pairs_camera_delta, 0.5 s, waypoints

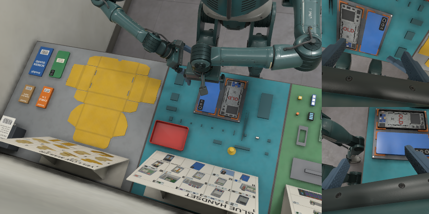R 140 -181 1197, 84 34 43, -11 87 -48, 110. L 164 -85 1048, 20 33 92, -95 -16 27, 110. Base. Camera 1178, -20 -33 -92

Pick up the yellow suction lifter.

R: position x=+18 y=-2 z=+0 rotation rx=+7.5 ry=+10.3 rz=+4.3 | base forward=+0 left=+0 turn_left=+0.0
